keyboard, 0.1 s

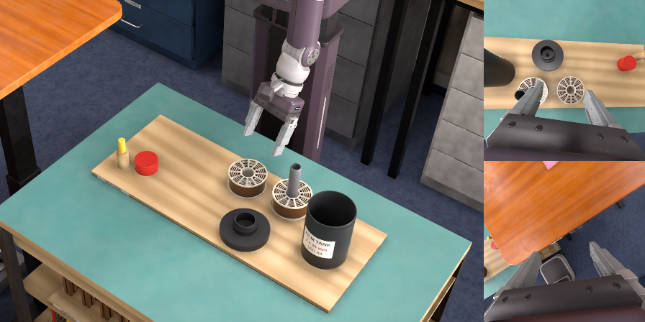R -376 1028 1852, -27 92 -28, -54 9 83, 94. L 108 1216 1301, -30 90 -31, -72 0 70, 78. Base. Camera 2212, 4 70 71, 100 -5 0

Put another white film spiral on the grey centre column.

L> f4 w2
